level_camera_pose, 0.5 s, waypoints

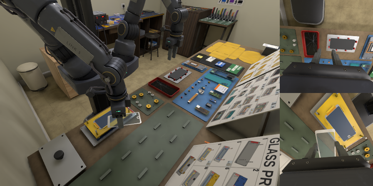R -75 434 342, 1 100 -1, -17 1 99, 61. L 201 361 764, 0 100 0, 72 0 69, 35. Base. Camera 533, 1 65 76, 100 -1 0
R481609336501600499483501599061 L550590441500600500572500569035 B500500500

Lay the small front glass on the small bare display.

R464613345500600500433500574056
